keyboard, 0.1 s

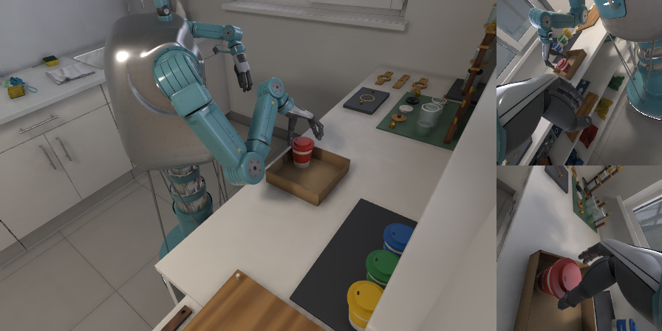R 151 628 907, 8 97 -25, 97 -2 26, 92, tips 15 -5 125, 21 102 126, 4 101 126. L -64 580 1261, 0 100 0, -44 0 90, 29, tips 15 -25 124, 21 -69 125, 4 -69 125. Base. Camera 743, -5 63 78, 100 7 0

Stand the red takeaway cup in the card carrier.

R> d8 r2 s19 z4
